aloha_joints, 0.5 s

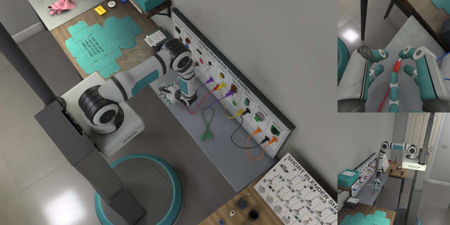R joints 4 84 94 -98 -48 112, 468 155 70, -2 74 -67, 95 -19 -24, 44, tips 0 -30 147, 28 -9 147, 18 24 146, -17 24 147, -29 -9 147. Torso joints 956. Base. Camera -69 -649 1692, 25 38 -89, 75 -66 -7
[0.074, 1.463, 1.632, -1.717, -0.839, 1.957, 0.28, 0.000, -0.030, 0.147, 0.028, -0.009, 0.147, 0.018, 0.024, 0.146, -0.017, 0.024, 0.147, -0.029, -0.009, 0.147, 0.956, 0.000, 0.000, 0.000]

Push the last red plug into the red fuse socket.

[0.032, 1.456, 1.579, -1.740, -0.765, 2.051, 0.28, 0.000, -0.030, 0.146, 0.028, -0.009, 0.147, 0.018, 0.024, 0.146, -0.018, 0.024, 0.146, -0.029, -0.009, 0.146, 0.956, 0.000, 0.000, 0.000]
